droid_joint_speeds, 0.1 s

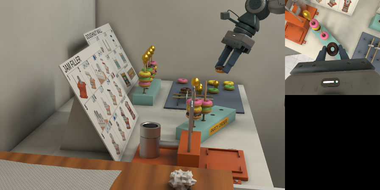R joints -89 50 -95 121 77 53 126, 527 172 200, 49 11 -87, 23 -97 1, 41. Torso joints 521. Base. Camera 923 1522 485, -9 -96 -27, -100 9 2

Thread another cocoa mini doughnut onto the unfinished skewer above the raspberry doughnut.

[0.00, 0.21, 0.10, -0.32, -0.05, 0.06, 0.48, 0.64, -0.001, 0.000, 0.000, 0.00]
